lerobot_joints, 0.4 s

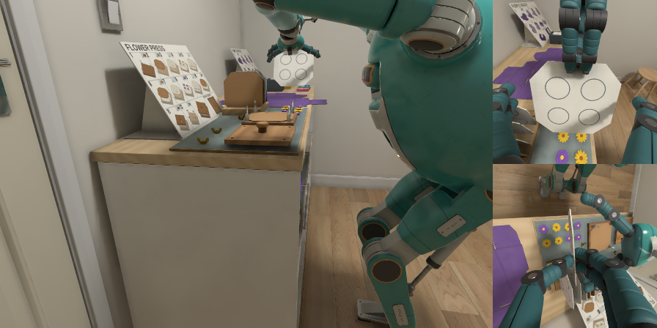R joints 138 112 -89 110 137 -90 -59, 399 -316 1042, 0 50 -87, 0 87 50, 0, tips 0 -9 146, 12 6 147, -12 6 147. L joints 131 34 -85 104 -96 17 -68, 401 -274 1008, 0 -90 -44, -100 0 0, 126, tips 0 91 135, 12 -90 137, -12 -90 137. Torso joints 367. Base. Camera 294 923 1016, 23 -91 -34, -97 -23 -4
{"right_j1.pos": 138.3, "right_j2.pos": 112.5, "right_j3.pos": -89.3, "right_j4.pos": 109.6, "right_j5.pos": 136.5, "right_j6.pos": -89.8, "right_j7.pos": -58.6, "right_grip.pos": 0, "right_thumb_x.pos": 0.0, "right_thumb_y.pos": -8.8, "right_thumb_z.pos": 145.8, "right_index_x.pos": 11.5, "right_index_y.pos": 6.4, "right_index_z.pos": 147.2, "right_middle_x.pos": -11.5, "right_middle_y.pos": 6.4, "right_middle_z.pos": 147.1, "left_j1.pos": 130.8, "left_j2.pos": 33.8, "left_j3.pos": -85.0, "left_j4.pos": 103.5, "left_j5.pos": -96.2, "left_j6.pos": 17.5, "left_j7.pos": -68.3, "left_grip.pos": 100, "left_thumb_x.pos": 0.0, "left_thumb_y.pos": 91.1, "left_thumb_z.pos": 135.2, "left_index_x.pos": 11.5, "left_index_y.pos": -90.0, "left_index_z.pos": 136.7, "left_middle_x.pos": -11.5, "left_middle_y.pos": -89.9, "left_middle_z.pos": 136.6, "t1.pos": 366.9, "forward.pos": 0.0, "left.pos": 0.0, "turn_left.pos": 0.0}

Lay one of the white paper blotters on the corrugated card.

{"right_j1.pos": 138.5, "right_j2.pos": 112.4, "right_j3.pos": -89.1, "right_j4.pos": 109.5, "right_j5.pos": 136.6, "right_j6.pos": -90.1, "right_j7.pos": -58.5, "right_grip.pos": 0, "right_thumb_x.pos": 0.0, "right_thumb_y.pos": -5.2, "right_thumb_z.pos": 144.5, "right_index_x.pos": 11.5, "right_index_y.pos": 3.1, "right_index_z.pos": 145.9, "right_middle_x.pos": -11.5, "right_middle_y.pos": 3.1, "right_middle_z.pos": 145.9, "left_j1.pos": 129.0, "left_j2.pos": 29.8, "left_j3.pos": -85.5, "left_j4.pos": 100.4, "left_j5.pos": -104.8, "left_j6.pos": 14.8, "left_j7.pos": -62.2, "left_grip.pos": 100, "left_thumb_x.pos": 0.0, "left_thumb_y.pos": 90.9, "left_thumb_z.pos": 135.5, "left_index_x.pos": 11.5, "left_index_y.pos": -89.5, "left_index_z.pos": 136.9, "left_middle_x.pos": -11.5, "left_middle_y.pos": -89.6, "left_middle_z.pos": 137.0, "t1.pos": 365.5, "forward.pos": -0.2, "left.pos": -0.1, "turn_left.pos": 0.0}
